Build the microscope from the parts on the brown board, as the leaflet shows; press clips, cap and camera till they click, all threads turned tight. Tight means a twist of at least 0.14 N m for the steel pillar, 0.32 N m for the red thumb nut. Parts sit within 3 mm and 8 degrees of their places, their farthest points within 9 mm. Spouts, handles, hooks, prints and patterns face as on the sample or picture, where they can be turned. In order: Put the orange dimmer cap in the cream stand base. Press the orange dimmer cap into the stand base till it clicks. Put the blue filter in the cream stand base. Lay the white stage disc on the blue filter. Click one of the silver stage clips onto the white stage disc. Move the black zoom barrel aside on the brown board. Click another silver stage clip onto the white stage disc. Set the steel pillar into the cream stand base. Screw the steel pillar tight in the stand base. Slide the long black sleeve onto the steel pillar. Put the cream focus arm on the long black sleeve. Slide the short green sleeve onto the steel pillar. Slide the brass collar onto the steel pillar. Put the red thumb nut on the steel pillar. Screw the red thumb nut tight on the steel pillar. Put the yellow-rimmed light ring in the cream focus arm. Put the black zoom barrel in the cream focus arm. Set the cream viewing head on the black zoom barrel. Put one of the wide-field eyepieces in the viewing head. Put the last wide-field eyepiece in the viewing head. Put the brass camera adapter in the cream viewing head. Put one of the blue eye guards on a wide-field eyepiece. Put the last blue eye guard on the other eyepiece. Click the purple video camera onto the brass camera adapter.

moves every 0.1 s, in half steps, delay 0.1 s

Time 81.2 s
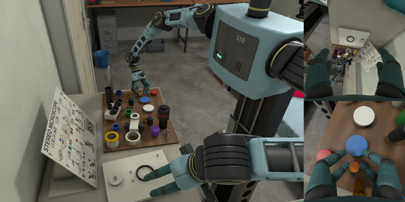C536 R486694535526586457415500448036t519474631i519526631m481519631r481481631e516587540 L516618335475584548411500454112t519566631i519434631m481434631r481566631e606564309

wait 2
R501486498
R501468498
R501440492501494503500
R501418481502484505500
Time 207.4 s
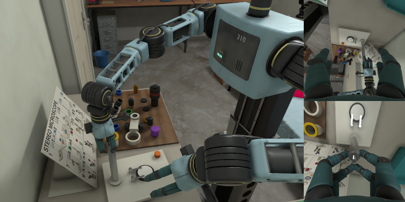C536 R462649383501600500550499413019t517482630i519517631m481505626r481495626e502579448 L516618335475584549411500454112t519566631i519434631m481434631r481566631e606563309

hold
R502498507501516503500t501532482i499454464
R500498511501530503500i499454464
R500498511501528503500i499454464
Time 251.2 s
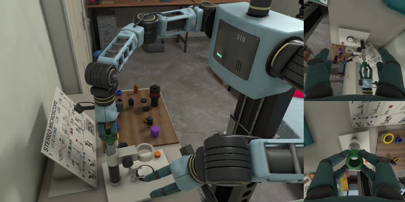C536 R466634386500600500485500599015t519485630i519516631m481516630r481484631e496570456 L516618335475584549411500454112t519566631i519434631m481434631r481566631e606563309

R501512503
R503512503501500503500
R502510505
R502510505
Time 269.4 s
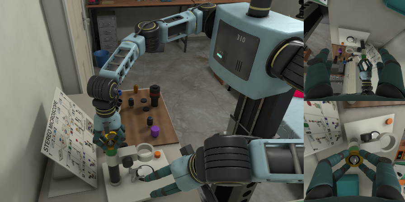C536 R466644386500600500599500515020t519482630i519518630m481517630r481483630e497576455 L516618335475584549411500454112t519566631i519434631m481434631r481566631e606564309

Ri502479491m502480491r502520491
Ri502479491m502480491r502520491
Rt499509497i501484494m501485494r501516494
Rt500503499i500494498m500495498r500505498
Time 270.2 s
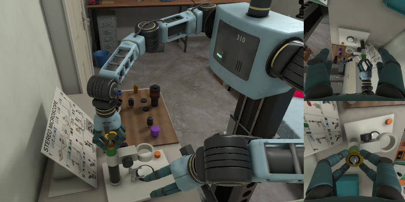C536 R466644386500600501599500515026t519479630i519521631m481520630r481480631e497576455 L516618335475584549411500454112t519566631i519434631m481434631r481566631e606564309

R502476505t500486500i500513500m500513500r500485500
R502470505t500492500i500508500m500509500r500491500
R503472503t500498500r500497500
Rt500501501
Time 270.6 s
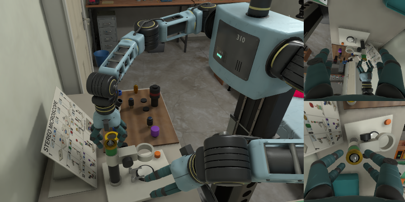C536 R466641386500600501599500515049t519467630i519532631m481532630r481467631e496574456 L516618335475584549411500454112t519566631i519434631m481434631r481566631e606564309

R501490503m500500501
hold
hold
hold
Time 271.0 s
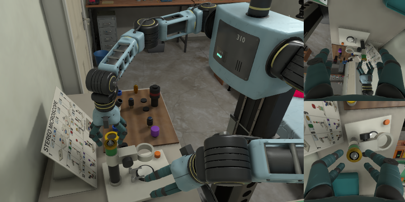C536 R466639386500600501599499515048t519468631i519532631m481532631r481468631e496574456 L516618335475584549411500454112t519566631i519434631m481434631r481566631e606564309

R505476508t500505500i500495500m500495500r500505500
R506454519500498500500
R513436550t500501500i500499500m500498500r500501500
R520436582500496500500t500509498i500487498m500486497r500513498
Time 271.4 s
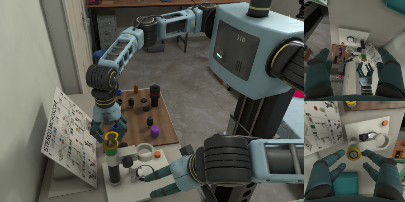C536 R467633388500600500599500516041t519472631i519529631m481529631r481471631e494571460 L516618335475584549411500454112t519566631i519434631m481434631r481566631e606564309

R528456613500494500500t500501500i500499500m500498500r500501500
R532478632501494498500t500509498i500487497m500487496r500512497
R534502639501494498500t500497501i500504501m500505501r500496501
R534518639501494498500
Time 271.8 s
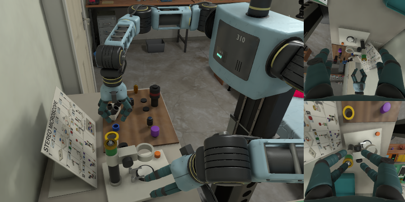C536 R471628408499600500598501519027t519477630i519521630m481520629r481479629e488567483 L516618335475584549411500454112t519566631i519434631m481434631r481566631e606564309

R535528635501494498500
R535532635501494496500
R535534635501494496500
R534534637501494498500
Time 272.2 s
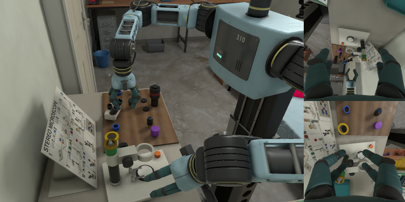C536 R477633430500600500598500522038t519473631i519527631m481527631r481473631e491569505 L516618335475584549411500454112t519566631i519434631m481434631r481566631e606564309

R534536637503494499500
R536536637503494499500
R535536635501494498500
R535534635501494498500
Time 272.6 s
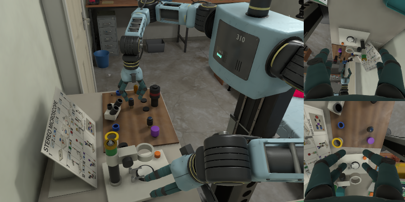C536 R482639452500600500597500525038t519473631i519527631m481527631r481473631e500571526 L516618335475584549411500454112t519566631i519434631m481434631r481566631e606564309

R535534635501494498500
R535534635503494499500
R535536635503494499500
R533534634502494501500
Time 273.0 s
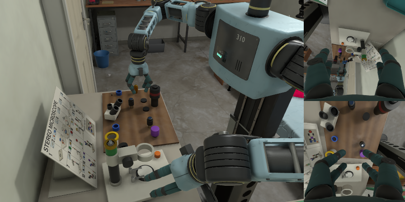C536 R488645475500600499596500529038t519473631i519527631m481527631r481473631e518571543 L516618335475584549411500454112t519566631i519434631m481434631r481566631e606564309

R534534632502494501500
R534534632502494501500
R536534633e621492541 Le496500499
R534534632502494501500
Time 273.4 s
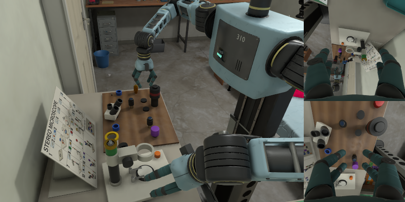C536 R493651497500600500595500532038t519473631i519527631m481527631r481473631e539570554 L516618335475584549411500454112t519566631i519434631m481434631r481566631e606563309

R535534630500494500500
R535538630501494498500
R533546628501494498500e577484505
R533556623502494501500e558488500
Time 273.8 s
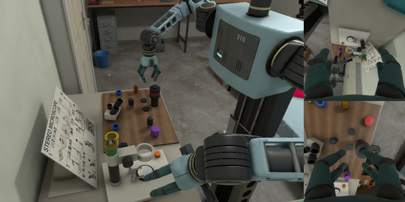C536 R499657519501600499594500535038t519473631i519527631m481527631r481473631e556567556 L516618335475584548411500454112t519566631i519434631m481434631r481566631e606563309

R530570614502494501500e534496500
R527582604502494501500e506502500
R524594586e480510501
R518600566502496501500e455510500
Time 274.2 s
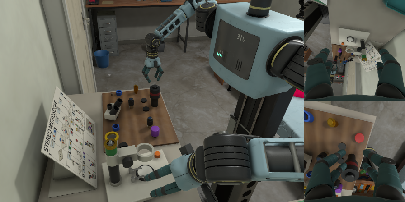C536 R503671537501600499592500538038t519473631i519527631m481527631r481473631e559567556 L516618335475584548411500454112t519566631i519434631m481434631r481566631e606563309

R513590545502496501500e439506498
R507574526502496501500e434504494
R504554512e445504494
R505538504e456504497
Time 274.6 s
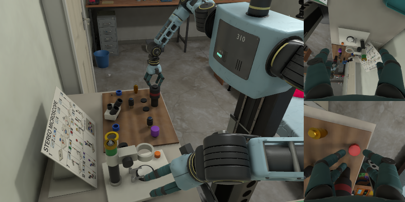C536 R504685543501600500592499540038t519473631i519527631m481527631r481473631e548568555 L515618335475584548411500454112t519566631i519434631m481434631r481566631e606563309

R504522501
hold
hold
hold
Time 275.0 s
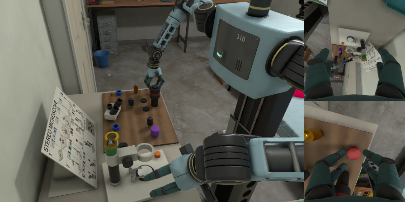C536 R504687543501600500592499540038t519473631i519527631m481527631r481473631e545569555 L516618335475584548411500454112t519566631i519434631m481434631r481566631e606563309

hold
hold
hold
R502500494
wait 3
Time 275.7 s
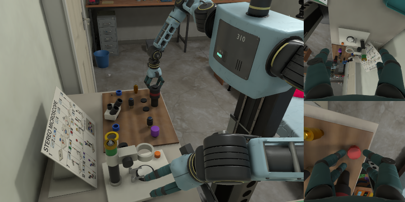C536 R504688543501600500592499540038t519473631i519527631m481527631r481473631e545569555 L516618335475584548411500454112t519566631i519434631m481434631r481566631e606563309

hold
R500520500499500502500
R501540498
R501550498e443516487
R501544498e447514487
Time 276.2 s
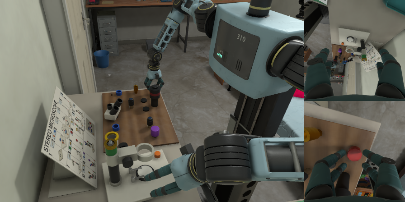C536 R504693542500600500592500540038t519473631i519527631m481527631r481473631e539571554 L516618335475584548411500454112t519566631i519434631m481434631r481566631e606563309

R502528501e464510489
R502514501
hold
hold
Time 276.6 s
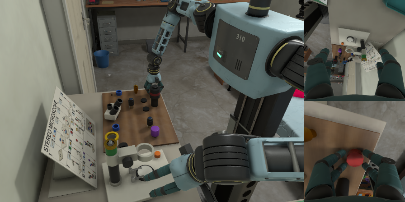C536 R504696542500600500592500540038t519473631i519527631m481527631r481473631e535572552 L516618335475584548411500454112t519566631i519434631m481434631r481566631e606563309

hold
hold
R503500499t500505500i500495500m500495500r500505500
R503502499
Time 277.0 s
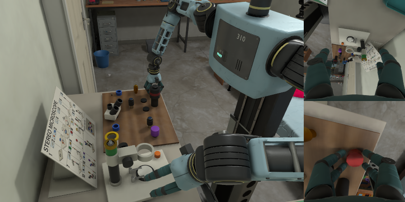C536 R504696542500600500592500540037t519474631i519526631m481526631r481473631e535572552 L516618335475584548411500454112t519566631i519434631m481434631r481566631e606563309

Rt500505500i500495500m500495500r500505500
Rt500505500i500495500m500495500r500505500
Rt500505500i500495500m500495500r500505500
Rt499500500i500499500m500495500r500505500
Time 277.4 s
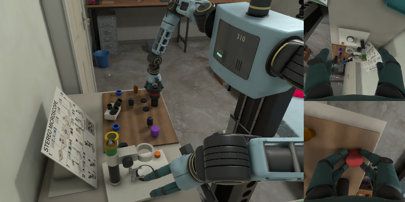C536 R504697542500600500592500540027t519479632i519522632m481521631r481480631e534572552 L516618335475584548411500454112t519566631i519434631m481434631r481566631e606563309

Rm500499500r500505500
Rt500506498i500492498m500494498r500506498
Rt500513496i500483494m500485494r500514495
Rt500515495i500479492m500480492r500517493
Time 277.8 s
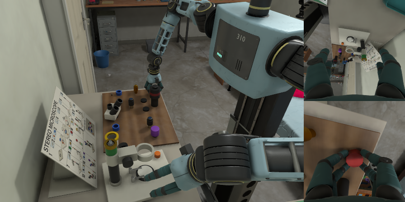C536 R504697542500600500592500540025t519480631i519521631m481519631r481482631e534572552 L516618335475584548411500454112t519566631i519434631m481434631r481566631e606563309

R502492501
R502480501m500483494
R502456501499496502500m500484494
R501430498499488502500
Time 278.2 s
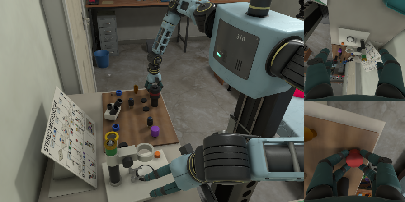C536 R504694542500600500591500541024t519481631i519520631m481517630r481483630e537570553 L515618335475584548411500454112t519566631i519434631m481434631r481566631e606563309

R499404491500476500500
R498384482500462500500t500515495i500478491m500482493r500517493
R495374466500452500500t500516494i500475490m500479491r500519492
R490374452500444500500t500518493i500473488m500477490r500522490
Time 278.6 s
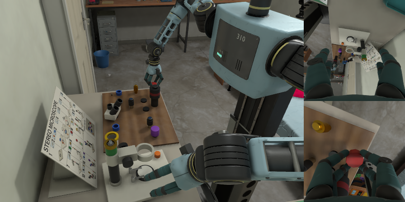C536 R504676540499600500583501556023t519481631i519520631m481517630r481484630e550562555 L516618335475584548411500454112t519566631i519434631m481434631r481566631e606563309

R485382432500442500500
R480396416500442500500r500521490
R478412400498442499500
R474428386498442499500
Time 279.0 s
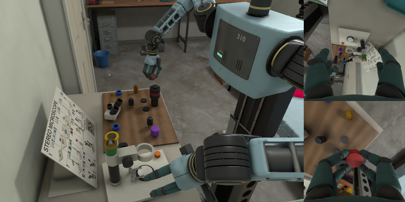C536 R500658527499600500559500580023t519481631i519520631m481516630r481484630e556557555 L516618335475584548411500454112t519566631i519434631m481434631r481566631e606563309

R473444377498442499500
R472458370500442500500
R471468367500442500500
R469472367498444499500
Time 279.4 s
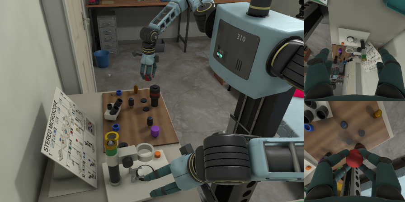C536 R495650506499600500529500596023t519481631i519520631m481516630r481484630e544562555 L516618335475584548411500454112t519566631i519434631m481434631r481566631e606563309

R469472367498444499500
R471472367498444499500
R471474367500442500500
R471474367499444502500
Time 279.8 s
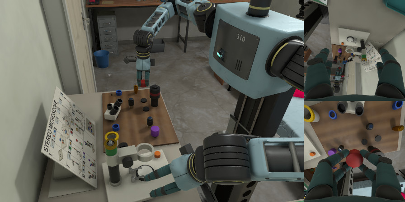C536 R490645483500600500496500600023t519481631i519520631m481516630r481485630e525571548 L516618335475584548411500454112t519566631i519434631m481434631r481566631e606563309

R471474367497444501500e390546418
R471472367497444501500e395532410
R470472369498442499500e401524399
R470472369499442502500e411522390
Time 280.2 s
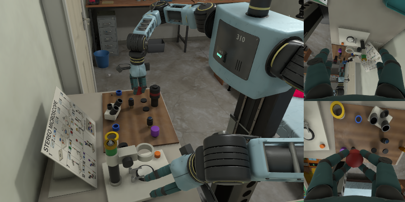C536 R484641461500600500464500593023t519481631i519520631m481516630r481485630e507578534 L516618335475584548411500453112t519566631i519434631m481434631r481566631e606564309

R470474369499444502500e421516385
R472474368497444501500
R472474368497444501500
R472472368497444501500
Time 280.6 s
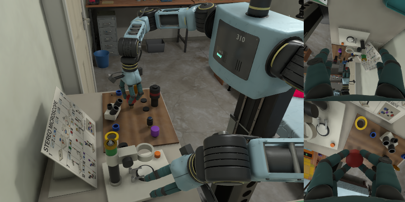C536 R479637438501600500435500576023t519481631i519520631m481516630r481485630e494580513 L516618335475584548411500454112t519566631i519434631m481434631r481566631e606564309

R470474369499444502500
R470474369497442501500
R469476371497442501500
R469478371497444501500
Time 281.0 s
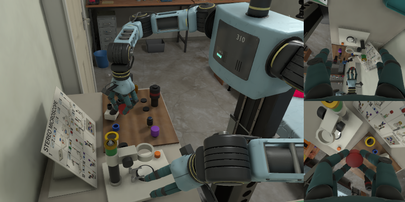C536 R473632416501600500414501550023t519481631i519520631m481516630r481485630e489579491 L516618335475584548411500454112t519566631i519434631m481434631r481566631e606564309

R468484373497446501500
R471490376497448501500
R474498392497454501500
R480506416497464503500
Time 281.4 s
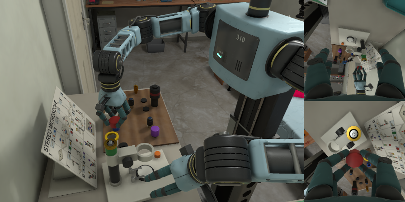C536 R469630394502600501402501522023t519481631i519520631m481516630r481485630e492576467 L516618335475584548411500454112t519566631i519434631m481434631r481566631e606564309

R484516445497476503500
R490522469
R492520486499494502500
R497514497
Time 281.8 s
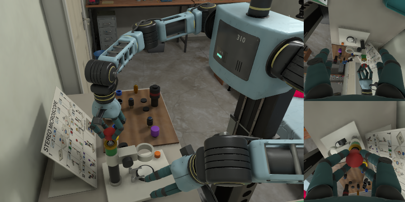C536 R467633386501600500401501511023t519481631i519520631m481516630r481485630e496576457 L516618335475584548411500454112t519566631i519434631m481434631r481566631e606564309

hold
hold
Rt499517493m501479490r501520491
hold
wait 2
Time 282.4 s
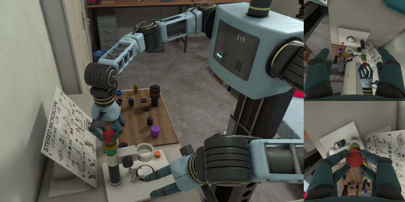C536 R466634386500600500401500510023t519481631i519520631m481516630r481485630e496577457 L516618335475584549411500454112t519566631i519434631m481434631r481566631e606564309

hold
R502498507
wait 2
R502498505
hold
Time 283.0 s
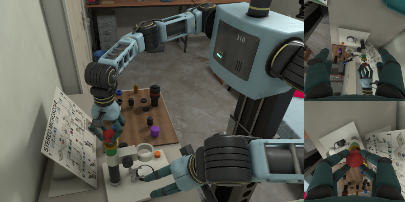C536 R466634386500600500401500510023t519481631i519520631m481516630r481485630e496577457 L516618335475584549411500454112t519566631i519434631m481434631r481566631e606564309

hold
R502500505
R502504505
R502510505
R503512503i501473487m501479490r501519491
R503512503
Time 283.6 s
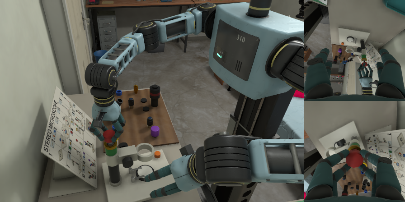C536 R466635386500600500401500510023t519481631i519520631m481516630r481485630e496577457 L516618335475584549411500454112t519566631i519434631m481434631r481566631e606564309

R503512503
R503512503
R503512503
R503514503
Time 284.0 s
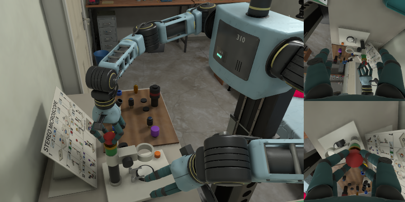C536 R466638386500600500401500510023t519481631i519520631m481516630r481484630e496578457 L516618335475584549411500454112t519566631i519434631m481434631r481566631e606564309

R502514505
R503514503
R503498503
hold
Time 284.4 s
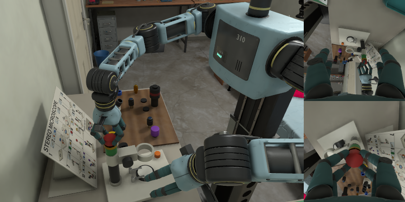C536 R466639386500600500401500511023t519481630i519520631m481516630r481485630e496579457 L516618335475584548411500454112t519566631i519434631m481434631r481566631e606564309

R501498503
hold
hold
hold
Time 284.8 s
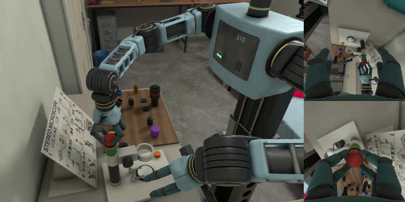C536 R466639386500600500401500510023t519481630i519520631m481516630r481485630e496579457 L516618335475584549411500454112t519566631i519434631m481434631r481566631e606564309

R503498503500550500500
R503498503500600500500
R501498503500638500500
R501498503502650501500
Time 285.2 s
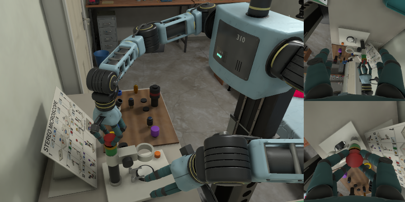C536 R466639386500600500409500542023t519481630i519520631m481516630r481485630e496579457 L516618335475584549411500454112t519566631i519434631m481434631r481566631e606564309

R501498503502652501500
R500498504502652501500
R500498504500652500500
R500498504500654500500
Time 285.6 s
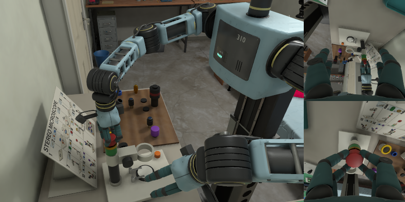C536 R467639386500600500475500597023t519481630i519520630m481516630r481484630e496580457 L516618335475584549411500454112t519566631i519434631m481434631r481566631e606564309

R500498504500654500500
R500498506500654500500
R500500506500654500500i501473488m501479491r501520492
R500500506500654500500i501473488m501479491r501520492
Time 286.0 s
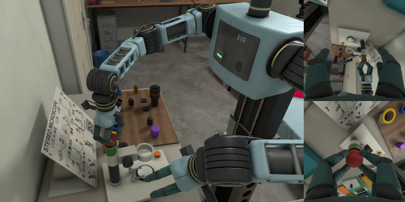C536 R466639386500600500560500580023t519481630i519520630m481516630r481484630e497581457 L516618335475584549411500454112t519566631i519434631m481434631r481566631e606564309

R500498506500654500500i501473487m501479490r501520491
R502500507500654500500i501473488m501479491r501520491
R502500507500654500500i501473488m501479491r501520491e507514494
R502500507500652500500i501473488m501479491r501520491
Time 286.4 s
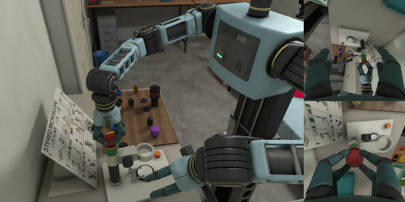C536 R466639385500600500600500503023t519481630i519520631m481516630r481484630e497582457 L516618335475584549411500454112t519566631i519434631m481434631r481566631e606564309

R504500508501652498500i501473488m501479491r501520491
R504500508500654500500t499517494i501473488m501479491r501520491
R504500508500654500500i501473488m501479491r501520491
R504500506500648500500i501473488m501479491r501520491
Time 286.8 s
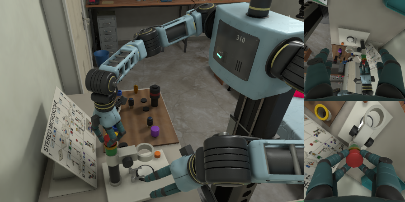C536 R466639386500600500565500424023t519481630i519520631m481516630r481485630e497583457 L516618335475584549411500454112t519566631i519434631m481434631r481566631e606564309

R504500506500622500500i501473488m501479490r501520491
R504500506500588500500i501473488m501479490r501520491
R505498504500550500500i501473488m501479490r501520491
Ri501473488m501479490r501519491
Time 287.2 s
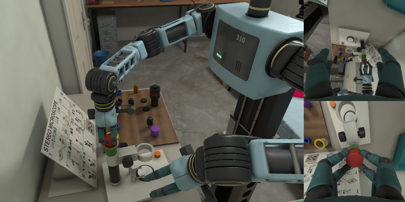C536 R466639386500600500504500400023t519481630i519520631m481516630r481485630e498584456 L516618335475584549411500454112t519566631i519434631m481434631r481566631e606564309

Ri501473488m501479491r501519491
Ri501473488m501479491r501520491
Ri501473488m501479491r501520491
Ri501473488m501479491r501520491
R505500504t500509497i501486495m501489496r501510496
R505500504500494500500t500501500i500501500m500500499r500500499
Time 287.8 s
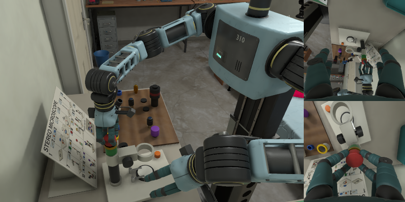C536 R466639386500600500497500400023t519481631i519520631m481516630r481484630e498584456 L516618335475584549411500454112t519566631i519434631m481434631r481566631e606564309

R505500504500484500500t500498500i500502500m500502500r500498500
R505500504500470500500t500496500i500504500m500504500r500496500
R505500504498442499500t500493500i500505500m500507500r500492500
R505500504498404499500t499493500i500506500m500509500r500490500
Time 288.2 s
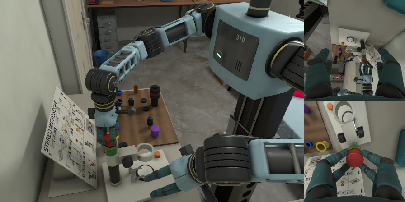C536 R466639386500600500512500401032t519477631i519524631m481520630r481480630e498584456 L516618335475584549411500454112t519566631i519434631m481434631r481566631e606564309

R505498504498372499500t499497500i500503500m500509500r500491500
R503498503500356500500i500500501m500505500r500496500
R503498503500350500500i500499500m500501500
R501500503500350500500
